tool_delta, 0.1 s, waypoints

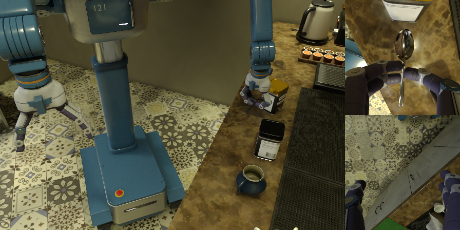R -262 443 466, 0 100 0, 94 0 34, 126, tips 0 -75 146, 12 74 147, -12 74 147. L 311 665 875, 10 99 10, 67 1 -74, 2, tips 0 11 129, 12 -8 131, -12 -8 131. Camera 1547, 0 63 78, 100 0 0

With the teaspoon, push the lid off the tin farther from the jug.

R500500500 L509501502500500499498t500496498i500503498m500503499
